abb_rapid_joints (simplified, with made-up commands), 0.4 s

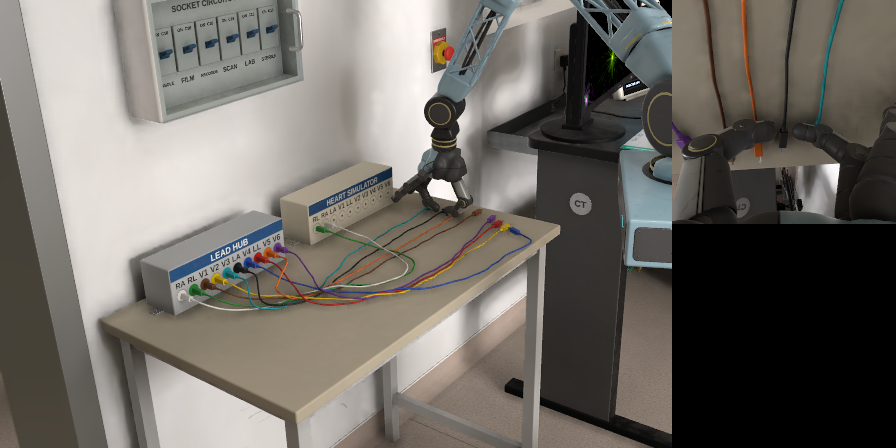R joints 53 52 16 104 -38 24 18, 568 -452 6, 5 -10 -99, 89 -44 9, 18, tips 0 -22 157, 30 124 157, 0 20 160, -30 125 157. Torso joints 572. Base. Camera 260 1490 799, 27 -88 -38, -96 -27 -6
MoveAbsJ [52.6,51.6,15.7,103.8,-37.9,24.1,17.9], v10, fine, tool0;
g_MoveTo 18.5;
Set_thumb [0.0,-21.7,157.2];
Set_index [30.3,124.4,157.1];
Set_middle [0.0,20.1,160.1];
Set_ring [-30.3,124.7,156.9];
Set_torso [571.5];
Set_base [0.0,0.0,0.0];

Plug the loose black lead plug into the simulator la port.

MoveAbsJ [53.5,52.0,15.8,103.5,-37.9,23.9,17.0], v30, fine, tool0;
g_MoveTo 19.4;
Set_thumb [0.0,-21.6,158.0];
Set_index [30.3,124.5,156.9];
Set_middle [0.0,19.1,160.1];
Set_ring [-30.3,125.2,156.2];
